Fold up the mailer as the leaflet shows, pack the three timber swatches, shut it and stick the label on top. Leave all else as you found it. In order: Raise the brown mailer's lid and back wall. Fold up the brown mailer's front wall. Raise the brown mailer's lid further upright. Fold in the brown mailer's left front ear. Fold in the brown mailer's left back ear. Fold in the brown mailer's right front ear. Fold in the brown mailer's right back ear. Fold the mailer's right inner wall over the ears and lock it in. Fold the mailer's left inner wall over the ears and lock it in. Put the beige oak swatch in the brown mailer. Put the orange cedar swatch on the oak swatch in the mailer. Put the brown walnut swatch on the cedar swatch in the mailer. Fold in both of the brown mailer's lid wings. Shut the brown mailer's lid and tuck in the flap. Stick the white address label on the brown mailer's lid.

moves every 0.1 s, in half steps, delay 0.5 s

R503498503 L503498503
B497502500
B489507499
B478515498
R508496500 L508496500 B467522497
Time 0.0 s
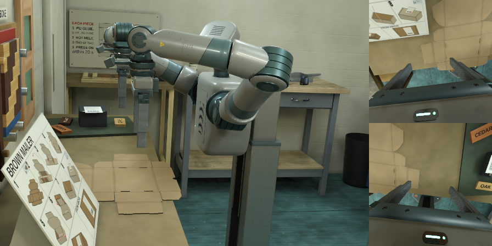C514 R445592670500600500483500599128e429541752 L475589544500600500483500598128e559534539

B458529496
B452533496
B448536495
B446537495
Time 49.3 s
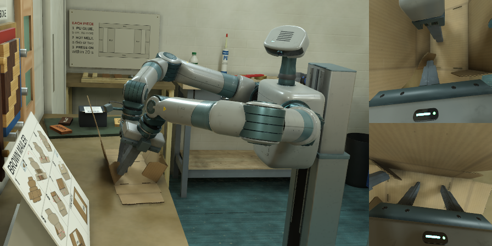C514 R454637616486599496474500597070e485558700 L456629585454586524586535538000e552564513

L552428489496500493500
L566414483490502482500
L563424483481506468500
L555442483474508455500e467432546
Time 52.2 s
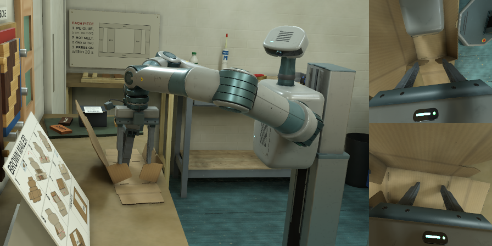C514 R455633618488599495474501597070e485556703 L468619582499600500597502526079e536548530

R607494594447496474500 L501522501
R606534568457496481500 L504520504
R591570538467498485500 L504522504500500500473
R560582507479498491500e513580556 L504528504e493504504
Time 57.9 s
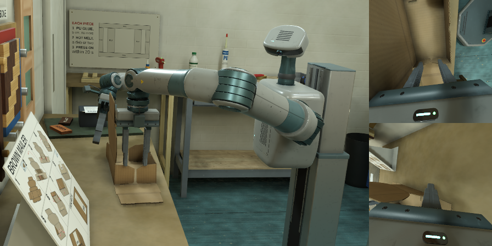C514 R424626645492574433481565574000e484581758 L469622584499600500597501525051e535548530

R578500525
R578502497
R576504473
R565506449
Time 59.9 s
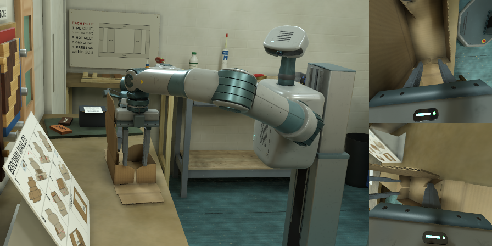C514 R448622631492577436480561576000e484572753 L469622584499600500597501526051e536548530

R488552616568494496500e496464452
R492552592559496499500
R494542567544498500500
R497528541528498502500
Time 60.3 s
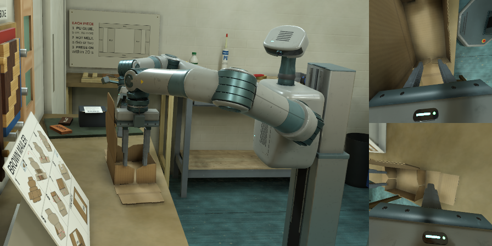C514 R447620654498592461477538590000e487562756 L469622584499600500597501526051e535548530

R498518523517500502500
hold
hold
R500500500501500499500
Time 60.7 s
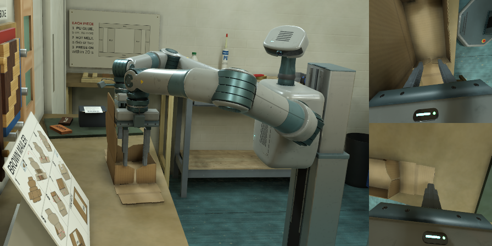C514 R446628670500600492475508596000e486557750 L469622584499600500597501526050e535548531

R500500500
hold
hold
R500524497501498501500
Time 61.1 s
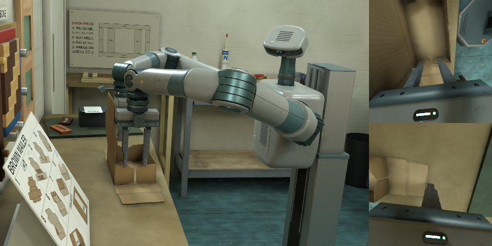C514 R445630673499600499475501597000e486557748 L469622584499600500597501526050e535548530

R498548496
R498556496
R500544494
R503522491
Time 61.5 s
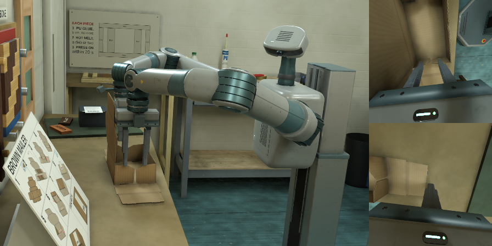C514 R445630673500600499475501597000e486557748 L469622584499600500597501526050e535548530

R504510487
R505506486
R505502483
R507492484
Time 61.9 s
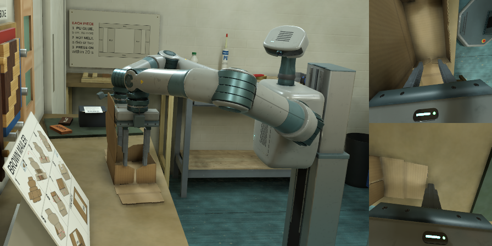C514 R445637673500600500474500597000e485560748 L469622584499600500597501526050e535548530

R504480487497500497500
R504462484483500495500
R507448476469500489500e509500539
R510438463456500488500
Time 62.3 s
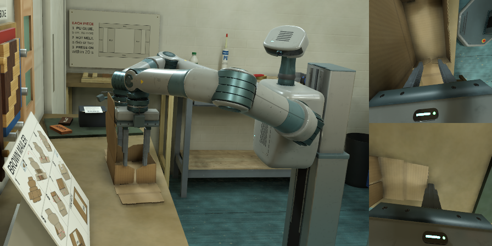C514 R445638672499600501474499597000e484561747 L469622584499600500597501526051e535548531

R513440452452500487500
R516460443450500486500
R517486439450500486512
R517516442450500486500
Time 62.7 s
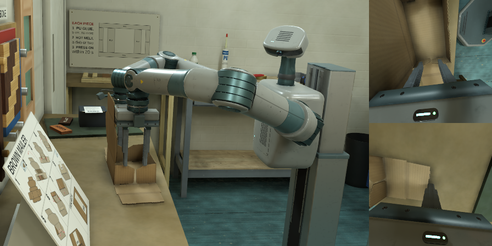C514 R446635671501600497474503597000e484561746 L469622584499600500597501526050e535548531

R514528447452500487524
R513510452453500488500
R513482449459500488511
R517460442469500492500e497524500
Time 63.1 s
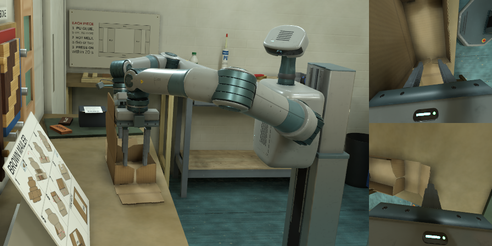C514 R447626664508596472475529592000e486562755 L469622584499600500597501526051e535548531

R520454433479502496508e495504487
R524462423486510509500e497482486
R528470419488520521500e503468497
R534482419492526531500
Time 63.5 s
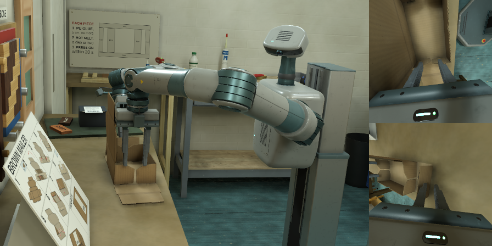C514 R450628655515583446478556580034e486577762 L469622584499600500597501526051e535548530

R535490423498528537492
R531504441509524537500
R523516461522518535500
R515528478530514532500
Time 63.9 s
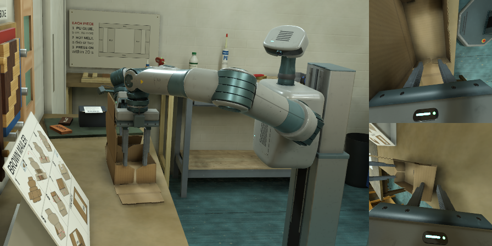C514 R452622646512577438480563575042e486577761 L469622584499600500597501526051e535548530

R512538487536512532506
R507540493540510530500
R504536498542508529500
R500526503544506529497e503440398
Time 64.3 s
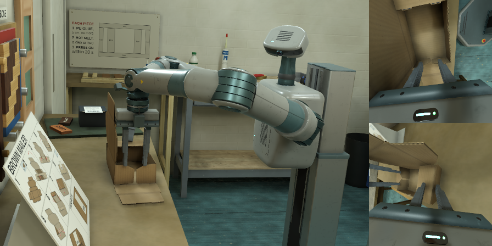C514 R457621634487578438479559578035e487567759 L469622584499600500597501526051e535548531

R500520508544504529489e508442397
R499512510543504530500e512444401
R500508511539502532490e515454403
R500504514536502532491
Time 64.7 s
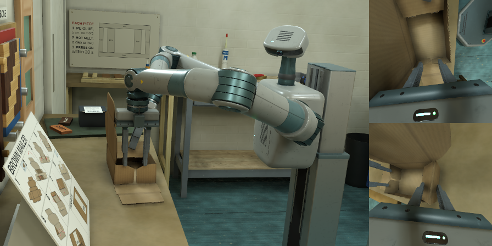C514 R459627632468585458475535590041e486553743 L469622584499600500597501526051e535548531

R500500517532500528490
R499502516524500518488
R499502516
hold
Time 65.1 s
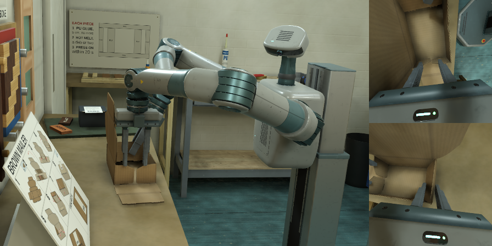C514 R459629633455586477474512596023e487546731 L469622584499600500597501526052e535548531

L503516500
L499478513501498499500
L494440533503498500460
L479432577510498501460e474472542
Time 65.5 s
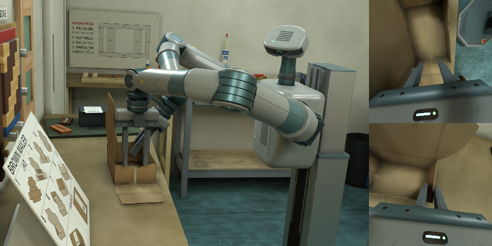C514 R460629634443581489473494596019e489540719 L469622584499600501597501525052e535548531

L469442620517500505464e457474556
L461470648521500507500e442490566
L457488658523500508500e436502569
L457496661521500507500e435510574
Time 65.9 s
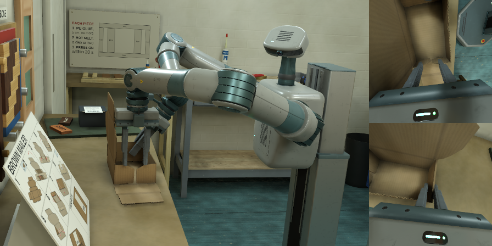C514 R459629634442581490473493596018e490540718 L468621584500600501597500526051e535548531

L458504657521500507500e435514576
R501500501 L464510639517500505500e441516573
L471520614e451514566
L483532573
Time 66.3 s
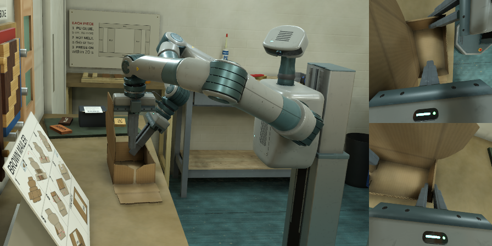C514 R459629635442581490473493596016e490539718 L463612602497600510597500526000e530544538

L492540537
R501502501503500500504 L499544510
L501542501
R501504501 L503536497
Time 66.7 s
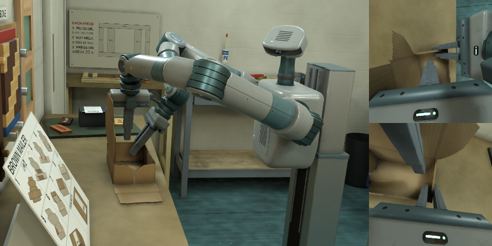C514 R459629635442581491474492596016e490539718 L456613627495598520597500526000e520545550

R501506501 L503540497
R503508500 L503544497
R501510499 L503544497
R503510497 L503546497
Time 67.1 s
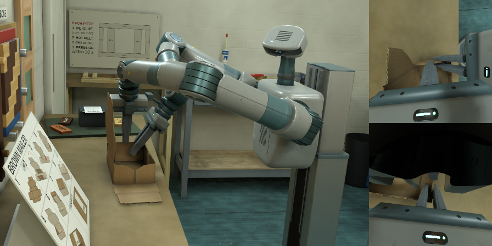C514 R459629635443581491473492596015e490539718 L455619633494598521596500526000e516547556

R503510497501500499510 L503544497
R503510497501500499507
hold
hold
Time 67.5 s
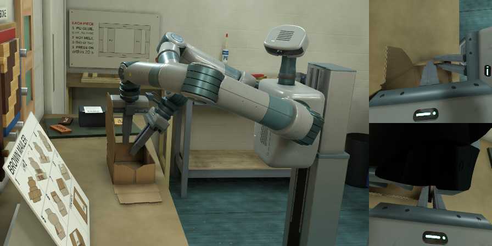C514 R459629635442581491474492596012e489540718 L455619633492597522596501527000e516549554

L503544497496500496500
R499504501501500501497
R499502501501500501509
hold
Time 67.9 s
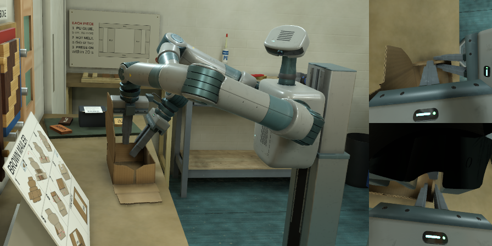C514 R460630635443581492474491596019e489540717 L455619633492597523596501526000e516549554

hold
hold
hold
R497496500 L503526500
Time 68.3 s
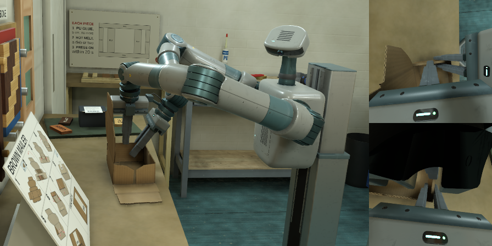C514 R460630635442581492474491596017e489540717 L455620633493597524596501526000e516550554

R497492503500502500491 L501510501496502496500
L500506503e495496514
R497492500
hold
R501492499500500500497
hold
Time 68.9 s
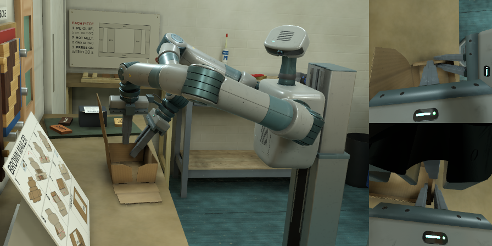C514 R460630635442581492474491596019e489540717 L455619633493597523596501526000e516550554

hold
hold
R501498499 L506518503
R501502499 L506526503
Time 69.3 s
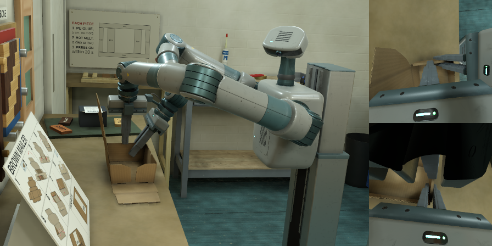C514 R459630636442581492475491596012e490540718 L454619633494597522597500526000e515549555

R501504499 L504534501
R501506499 L504542501
R501508499 L506546500
R501510499 L504548498
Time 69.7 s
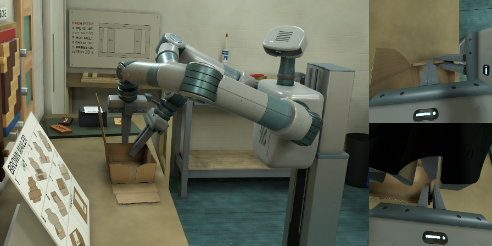C514 R459630636443582492475492596012e489540718 L454619633494597522597500526000e516548555

L504550498
hold
hold
hold
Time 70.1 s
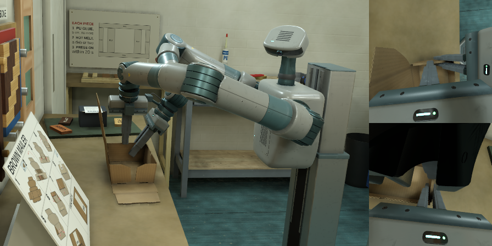C514 R459630636442581492475492596012e489541718 L454620633493597523597501526000e516549555

hold
hold
L506552500
L506554500
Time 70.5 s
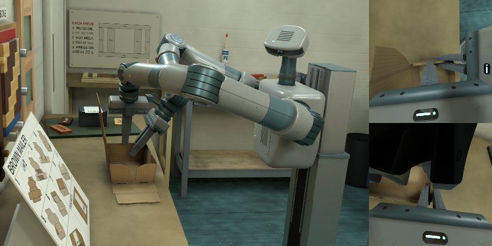C514 R459630636442581492475492596012e489541718 L454620633492597524597501526000e516550554

hold
hold
R501508499 L506554500
hold
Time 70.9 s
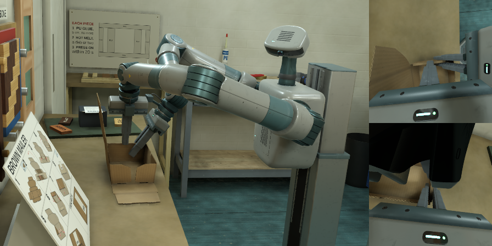C514 R459631636442581492475492596012e489541718 L454620633493597524597501526000e516550554

R501508499503500500507
hold
hold
hold
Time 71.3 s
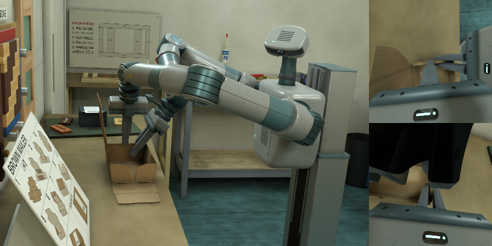C514 R459631636442581492475492596012e489541718 L454620633492597524597501526000e516550554

hold
hold
hold
hold
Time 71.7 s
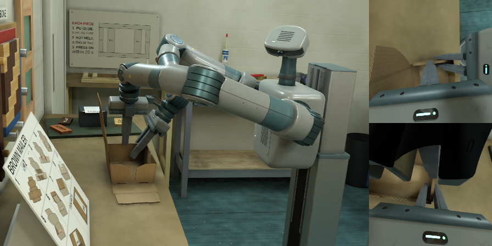C514 R460632635442581492475491596019e489542717 L454620633492597524597501526000e516550554

R497502503
R496502504
hold
hold
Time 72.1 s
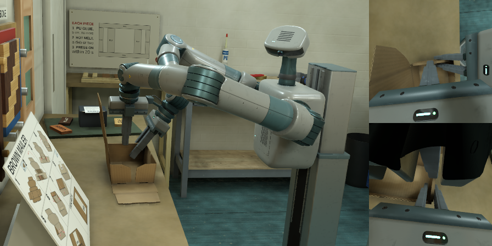C514 R459632635442581493475491596019e489542716 L454620633492597524597501526000e516550554

hold
hold
hold
hold
